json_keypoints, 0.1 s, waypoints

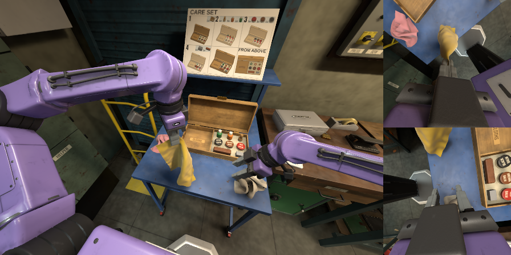R 406 -77 960, 0 50 -87, 100 2 1, 43. L 373 149 1096, -2 -1 -100, -76 -64 2, 2. Base. Camera 129 22 1411, 69 20 -69, 27 -96 0
{"right": {"points": [406.0, -137.0, 1064.0, 374.1, -77.8, 959.8, 436.9, -76.6, 960.1]}, "left": {"points": [375.3, 150.5, 1216.2, 364.5, 142.3, 1096.5, 381.2, 156.3, 1096.0]}, "base": [0.0, 0.0, 0.000]}

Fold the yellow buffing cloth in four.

{"right": {"points": [405.4, -135.8, 1064.7, 373.9, -77.4, 959.9, 436.7, -76.5, 960.3]}, "left": {"points": [363.7, 141.3, 1214.7, 344.3, 134.4, 1096.1, 361.9, 143.8, 1094.3]}}
